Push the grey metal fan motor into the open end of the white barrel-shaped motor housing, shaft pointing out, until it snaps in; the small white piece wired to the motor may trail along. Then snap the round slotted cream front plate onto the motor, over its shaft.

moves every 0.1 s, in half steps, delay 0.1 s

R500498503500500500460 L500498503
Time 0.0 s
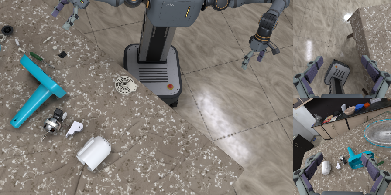C564 R447761452441550437450538578106e446795527 L665818453500592461419477446106e702791543

R499502496500498497460e500506490
R496504482501494494460e502516473
R492514458501486489460e501514476
R486524427504478482460e501514479 Le502510496
R483538404504470476463e501516476 L501500502
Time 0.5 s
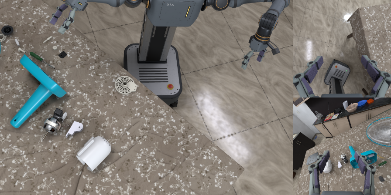C564 R446763448446553435448540575068e446797524 L664818453500592461419477446106e702789544

R480548391502466473500e505534448
R484558383501466472500e511552427 Le500502500
R488564382501468472500e520560416
R494572383499470473500e524554420
R501578388500472474500e526552429 Le500500500
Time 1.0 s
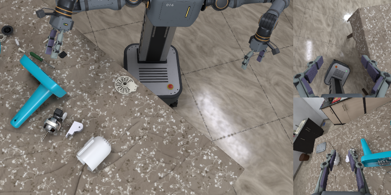C564 R442775424475563427440550563038e448804513 L664818453500592461419477446106e702791543

R504584395499474476500
R508588400500476477500
R513594403500478477500
R518598407500480477500
R523602413501482479500
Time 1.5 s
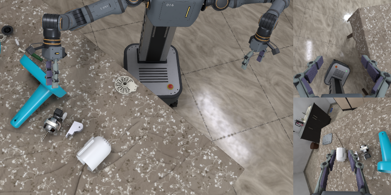C564 R443794401502566425440561552038e454815499 L664818453500592461419477446106e702791543

R528606419500484480500
R532608424501486482500
R537610430501488482500
R540612435502488483500
R545614441502488483500
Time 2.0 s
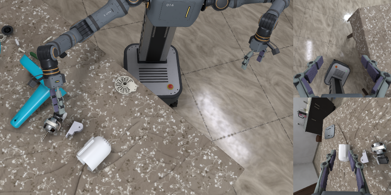C564 R449817383521565427444569546038e462824489 L664818453500592461419477446106e702790543

R550616448503490485500
R554616452503490485500
R556612458503492488500
R557606465503492488500
R549586474503494490500
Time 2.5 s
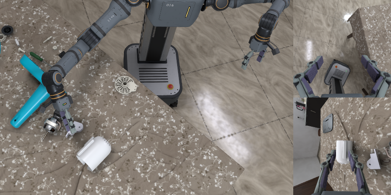C564 R460843372534564431449574543038e471831483 L664818453500592461419477446106e702790543

R535562483502496493500
R521534491
hold
R504504502
hold
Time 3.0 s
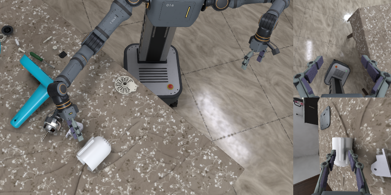C564 R466854368538563432451576543038e475835480 L664818453500592461419477446106e702790543

hold
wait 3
R501494504
hold
hold
hold
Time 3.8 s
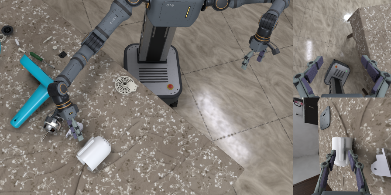C564 R466853369538563432451575543038e475835480 L664818453500592461419477446106e702790543

hold
R503502498
R507506492
R514516482
R517524474
R521532465501500502500
R523532464
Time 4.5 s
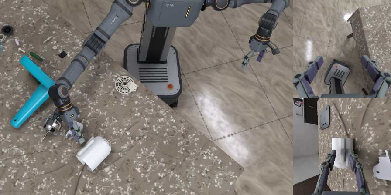C564 R468856366538563433451576543038e478834478 L664818453500592461419477446106e702790543

R521528468
R515520478
R510512487
hold
hold
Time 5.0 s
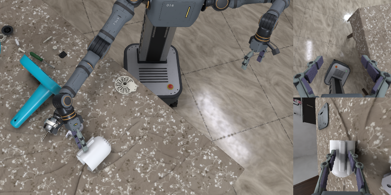C564 R471862359538564433450575543038e483829471 L664818453500592461419477446106e702790543

hold
hold
R500498503500500500462
hold
R501496504
hold
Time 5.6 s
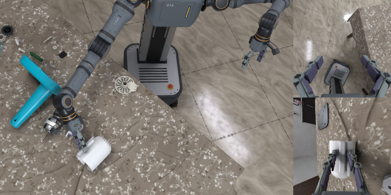C564 R471862359538564433450575543027e484829471 L664818453500592461419477446106e702790543

hold
R500498503
hold
hold
R501484504
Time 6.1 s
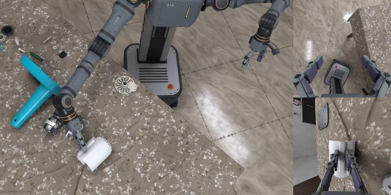C564 R471862359538564433450575543019e484829471 L664818453500592461419477446106e702790543

R502462506497500502500
R507450512493500511500
R520456520483500521500
R534470527477500529500
R542482531472500532500
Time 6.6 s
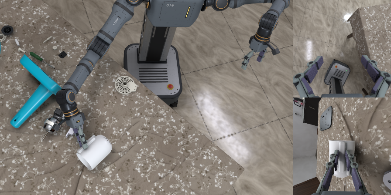C564 R473856361532563429444573540019e482834475 L664818453500592461419477446106e702790543

R545484531472498535500
R546486533472498535500
R545486531472498535500
R543486532472498535500
R542486531472498535500
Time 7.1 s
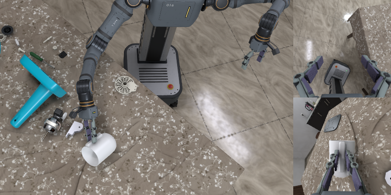C564 R482853367515554417426562526019e479850489 L665818453500592461419477446106e702790543

R542488531472498535500
R542490531472500535500
R545494531470500536500
R543496532470500536500
R542498531472500535500
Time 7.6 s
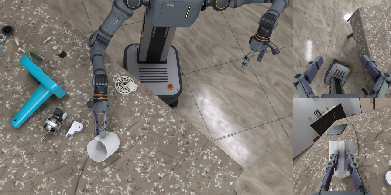C564 R492851373503537407411543515019e481859500 L665818453500592461419477446106e702790543

R542498531472500535500
R542498531472500535500
R542498531470500536500
R542498531472500535500
R540502532472500535500
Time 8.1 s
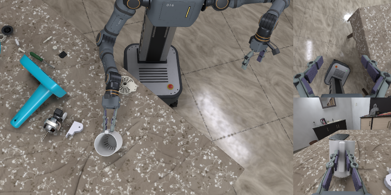C564 R501851379495517402402519508019e490869510 L665818453500592461419477446106e702790543

R539508530473500534500
R531518526478500527500
R519528518
R508532517495500507500
R502528522
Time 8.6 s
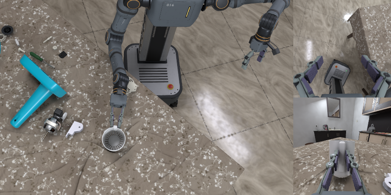C564 R508854384493500400400500507019e501875519 L665818453500592461419477446106e702790543

R501522530
R500522536
R499522534
R497518528
R495512519
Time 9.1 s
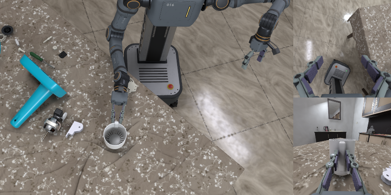C564 R509858391493497400400500507019e501876525 L665818453500592461419477446106e702790543

hold
hold
hold
R495506504507500499521
hold
hold
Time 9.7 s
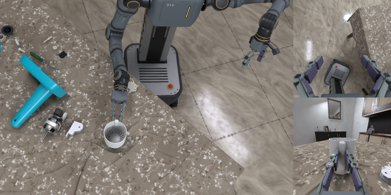C564 R509859392493498400400500507020e500876528 L665818453500592461419477446106e702790543

hold
R498498501
hold
hold
R499494511
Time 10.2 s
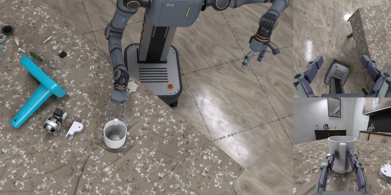C564 R508859392493500400400500507040e500876528 L665818453500592461419477446106e702790543

R499488521
R499478544500502500500
R492464557502504499500
R469440545509508498500
R442420520517514499500
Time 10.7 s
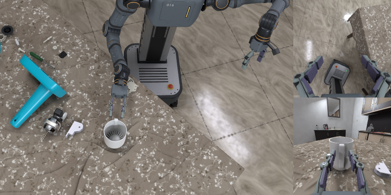C564 R508855399492501400400500508040e496875532 L665818453500592461419477446106e702790543

R421410493524518499500
R409410478528522496500
R400414470530526496500
R394418469532528495500
R387430467535530493500 L501498504
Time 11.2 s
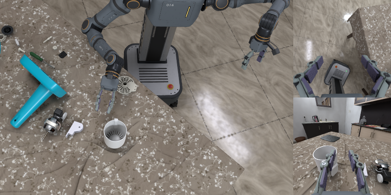C564 R491838397479520404402500521040e471859521 L665818453500592461419477446106e702790543

R379444466538530490500
R375470464540530489500
R373496462540530486500
R378524464539530485500
R383546465538528483500
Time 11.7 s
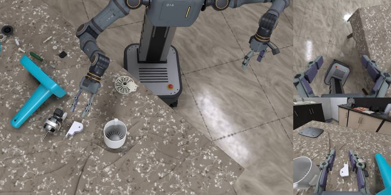C564 R464830389463548420409498542040e466846502 L665818453500592461419477446106e702790543

R393568467534524481500
R400580470531522481500
R407590472529520482500
R411594474526518482500
R420594476524516481500
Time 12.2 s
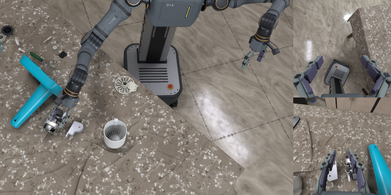C564 R442846381460571442417499556040e474843488 L664818453500592461419477446106e702790543

R430586479520514484500
R449566487514510489500
R468544492509506493500
R485522497
R494508499502502499500
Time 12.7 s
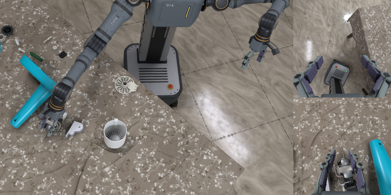C564 R429861377464582455422500562040e478834477 L664818453500592461419477446106e702790543

hold
hold
hold
R496514495500504500496
R493530491498508501500
R490542485498512501500
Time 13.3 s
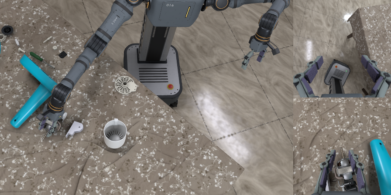C564 R428863377464582456422500563040e479833476 L664818453500592461419477446106e702790543

R489546486498512501500
R493542488500510500500
R494538492
R495534494
R495532497
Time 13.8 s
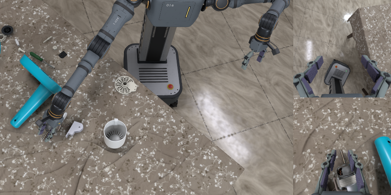C564 R426872374461582458427500569036e483828471 L664818453500592461419477446106e702790543

R496522498
hold
hold
R502496503
hold
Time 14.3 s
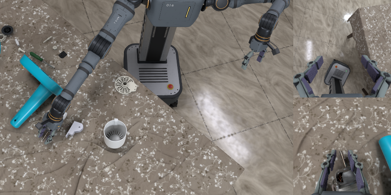C564 R425877373461582458427500569036e485824469 L664818453500592461419477446106e702790543

hold
hold
R501498504498500501464
hold
hold
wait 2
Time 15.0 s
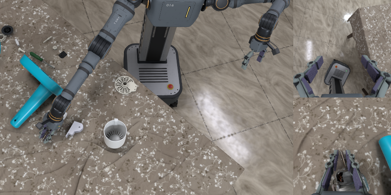C564 R425877373460582458427500569016e484826469 L664818453500592461419477446106e702790543

hold
hold
hold
R502486506
R503464508495502504500
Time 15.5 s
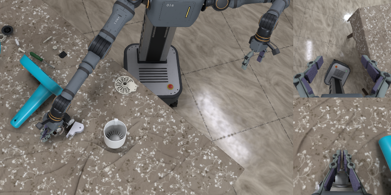C564 R425877373460581458427500569007e484826469 L665818453500592461419477446106e702790543

R504442512492500506500
R507424515489500509500
R509418518491500507500
R512416521491500507500
R514414524492500509500
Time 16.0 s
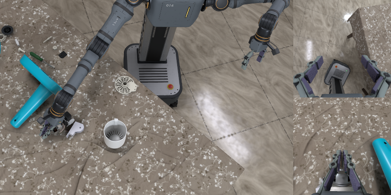C564 R426868375456578454428500569007e481835476 L664818453500592461419478446106e702790543

R518412529493500508500
R518408536495500507500
R522402541495498504500
R525398541
R533390538
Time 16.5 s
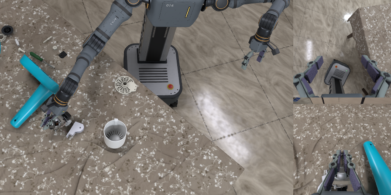C564 R430851381453573450428500569007e476839482 L664818453500592461419478446106e702790543

R538386526498498501500
R547386514498496501500
R555388505498494501500
R558390500
R559392497497494502500
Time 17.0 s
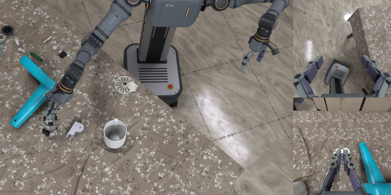C564 R438830385454573450426500567007e476835480 L664818453500592461419478446106e702790543

R558394495498494501500
R559396494497494500500
R563400496496494501500
R569412497496492501500
R578428495497492502500
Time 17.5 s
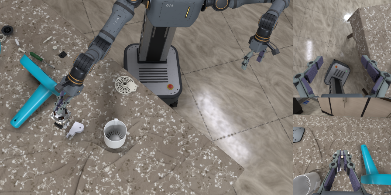C564 R450809383456573448423500564007e485826469 L664818453500592461419478446106e702790543

R583448493497492500500
R588468492497490500500
R589482494497490500500
R589488494498490501500
R589492494500490500500
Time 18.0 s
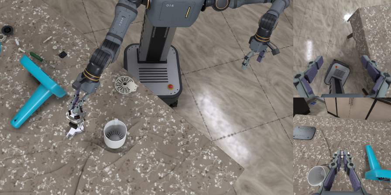C564 R468800381459572444419500559007e496823463 L664818453500592461419478446106e702790543

R589492494500490500500
R589492494499490498500
R589492494497490500500
R588492495499492498500
R588492495499492498500
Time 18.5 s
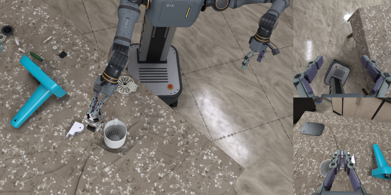C564 R487800378463572442415500553007e509824460 L664818453500592461419478446106e702790543

R585492494499490498500
R580494495497490500500
R566494496498492501500
R547494498
R528492501500496500500
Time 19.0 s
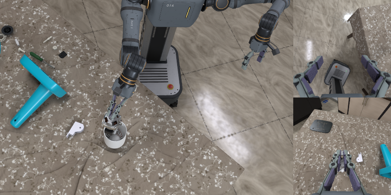C564 R504800376467572439412500548007e521824459 L665818453500592461419478446106e702790543

R512492503499498498500
hold
hold
hold
hold
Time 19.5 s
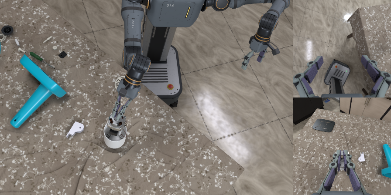C564 R508800375468572439411500547007e523824459 L665818453500592461419477446106e702790543

hold
R498492507
hold
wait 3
R497510502502500499500
R494528499504500499500
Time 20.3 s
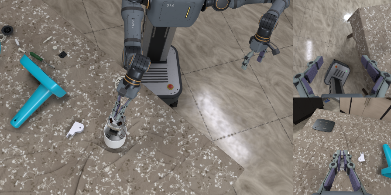C564 R508800376468572439412500547007e523824459 L665818453500592461419477446106e702790543

R493542498
R496546501
R498544504
R501546507
R499552506
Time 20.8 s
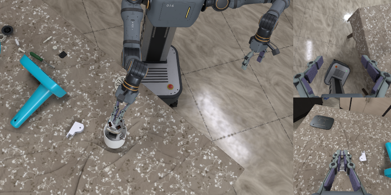C564 R507810375468573440411500546007e522830461 L664818453500592461419477446106e702790543

R499562506
R499570506502500499500
R499572506
R499574506
R499570506
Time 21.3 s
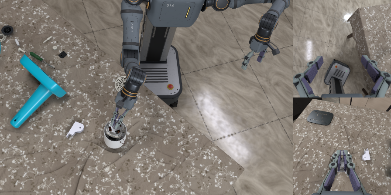C564 R507826375469574440411500546007e521840466 L665818453500592461419477446106e702790543

R501556504
R501540504
R501526504
R499522506
R499520506
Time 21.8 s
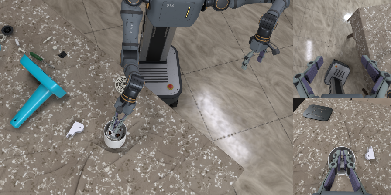C564 R507838375469574440411500546007e521848471 L665818453500592461419477446106e702790543

R499518506
R500520503
R498518501
R498504501
R498492501
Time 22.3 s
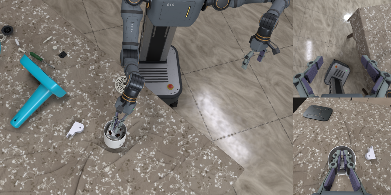C564 R507839375468573439411500547007e521849472 L665818453500592461419477446106e702790543

R498480501
R498472504
R499470506
hold
hold
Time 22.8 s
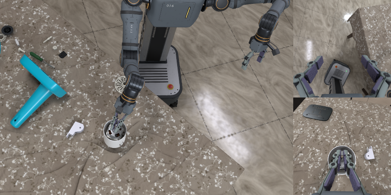C564 R507836375469574441411500546007e521847470 L665818453500592461419477446106e702790543

hold
hold
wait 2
R499498506
R499504506
R499510506
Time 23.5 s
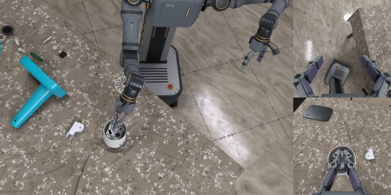C564 R507836375469574440411500546007e521847470 L665818453500592461419477446106e702790543

R501510504
R501504504
hold
hold
hold
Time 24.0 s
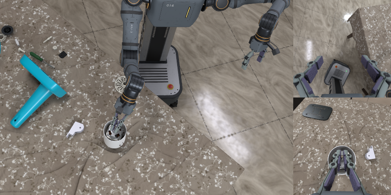C564 R507839375469574440411500547007e521849471 L665818453500592461419477446106e702790543

R500500503500500500531
hold
hold
hold
hold
hold
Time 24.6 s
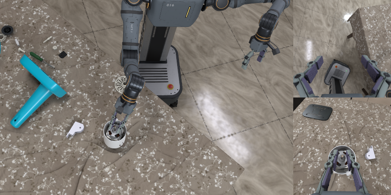C564 R507839375468574440411500547031e521849471 L665818453500592461419477446106e702790543

hold
R498492504
R501484507
R504468515
R509454521
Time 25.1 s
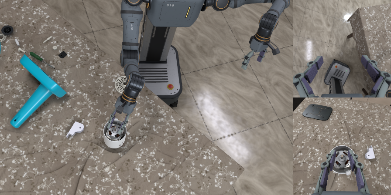C564 R507838376468574440411500546038e521849471 L665818453500592461419477446106e702790543

R514440530
R516438536
R515448532
R509462524
R503480513
